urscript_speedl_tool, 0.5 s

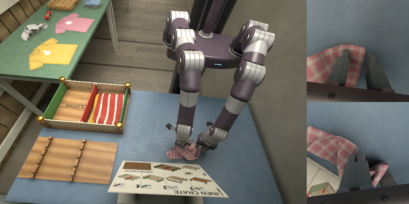R 213 783 241, 20 98 0, 49 -10 87, 2. L 328 816 241, -2 100 1, 92 2 -39, 32. Base. Camera 1644, 5 83 55, 100 -6 0

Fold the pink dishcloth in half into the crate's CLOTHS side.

speedl(in_tool([0.000, 0.000, 0.000, 0.00, 0.00, 0.00]), a=5) # right
rq_move(255) # right
speedl(in_tool([0.001, 0.000, 0.021, 0.00, 0.00, 0.00]), a=5) # left
rq_move(168) # left
set_base([0.000, 0.000, 0.000])
